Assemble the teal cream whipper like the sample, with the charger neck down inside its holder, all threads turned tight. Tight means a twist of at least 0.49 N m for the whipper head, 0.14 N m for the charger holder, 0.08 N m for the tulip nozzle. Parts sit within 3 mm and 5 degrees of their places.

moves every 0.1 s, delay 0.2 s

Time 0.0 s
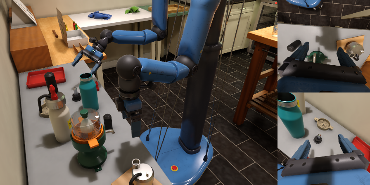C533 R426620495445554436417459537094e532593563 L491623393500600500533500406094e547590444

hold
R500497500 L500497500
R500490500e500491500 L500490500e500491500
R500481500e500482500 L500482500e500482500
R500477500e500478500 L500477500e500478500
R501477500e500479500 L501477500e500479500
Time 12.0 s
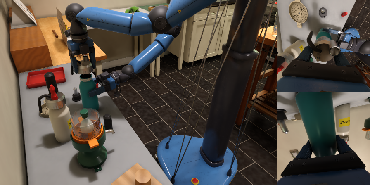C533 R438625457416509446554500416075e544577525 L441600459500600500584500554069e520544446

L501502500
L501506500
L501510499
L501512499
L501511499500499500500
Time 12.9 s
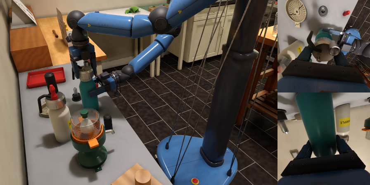C533 R438625457416509446554500416075e544577525 L442606458500600500584500555069e521545446

L500502500
hold
hold
L500502500500522500500
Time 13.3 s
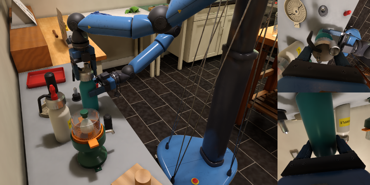C533 R438625457416509446554500416075e544577525 L441608458500600500584500554069e520544446

L500502500500544500500
L500502500500552500500
L500502500500553500500
L500502500500553500500
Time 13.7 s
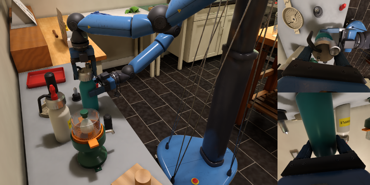C533 R438625457416509446554500416075e544577525 L441608458500600500597500525069e520544446

L500502500500553500500
L500502500500553500500
L500502501500553500500
L500502501500552500500
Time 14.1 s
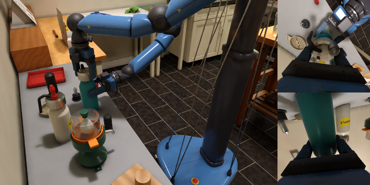C533 R438625457416509446554500416075e544577525 L441608458500600500586500448069e520543446

L500502501500552500500
L501501501500553500500
L501501501500553500500
L501501501500553500500
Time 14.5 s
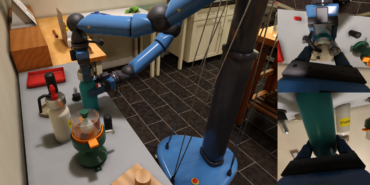C533 R438625457416509446554500416075e544577525 L441608459500600500524500403069e519543446

L501501501500552500500
L501501501500552500500
L501501501500552500500
L501501500500552500500
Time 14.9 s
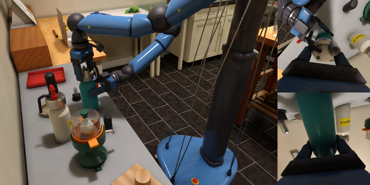C533 R438625457416509446554500416075e544577525 L441608459499600500447500415069e520544446

L502501500500552500500
L502501500499552500500
L502500500499552500500
L501500500500553500500
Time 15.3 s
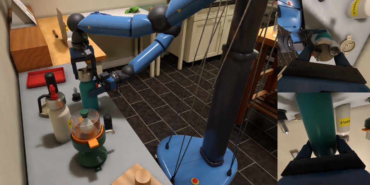C533 R438625457416509446554500416075e544577525 L441608459500600500402500479069e520544446

L501500499500553500500
L501500499499552500500
L501500500499552500500
L501500499499552500500
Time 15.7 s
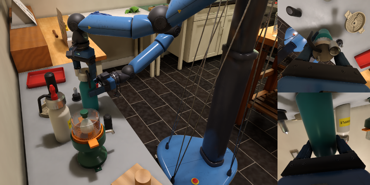C533 R438625457416509446554500416075e544577525 L441608459500600500416500555069e520544446

L501500499500549500525
L501500499500533500500
L501500500500516500500
L500500500500506500500
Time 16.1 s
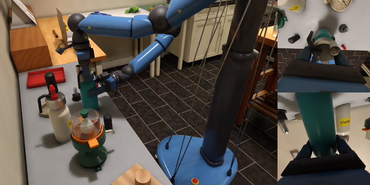C533 R438625457416509446554500416075e544577525 L442608459500600500478500598069e520544446

hold
hold
hold
hold
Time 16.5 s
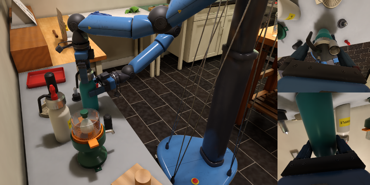C533 R438625457416509446554500416075e544577525 L442608459500600500493500600094e520544446

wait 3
L501499501
hold
L501500500
hold
hold
L500496500500489500500
L500491500500476500500
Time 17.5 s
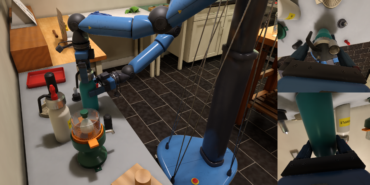C533 R438625457416509446554500416075e544577525 L442608459500600500493500600094e521545446

L500486500500462500500
L500483500500452500500
L500481500500448500500
L500481500500447500500
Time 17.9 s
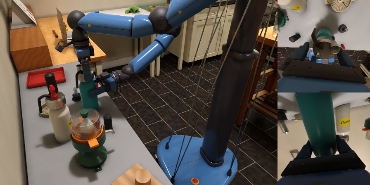C533 R438625457416509446554500416075e544577525 L442605459500600500460500592094e521545446

L499483500500447499500
L499487500500447499500
L500493500500447500500
L500497500500447500500
